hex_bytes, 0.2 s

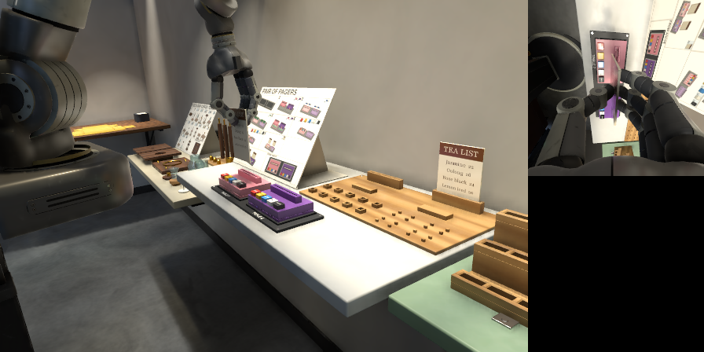R -77 120 972, 10 99 4, 86 -11 49, 0, tips 0 -15 176, 30 10 178, 0 9 179, -30 9 178. Base. Camera 327, -2 29 96, 100 7 0

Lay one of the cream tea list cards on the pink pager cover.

8398888EE800800800FFF800800800800800800800800800800800800800800800
